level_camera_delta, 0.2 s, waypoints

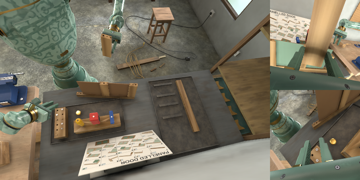R -356 763 252, 32 71 63, 90 -3 -43, 22. L -87 659 563, -19 14 -97, -98 -7 19, 49. Base. Camera 961, 10 90 43, 99 -11 0

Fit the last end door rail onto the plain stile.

R500500500 L477496452509501507490
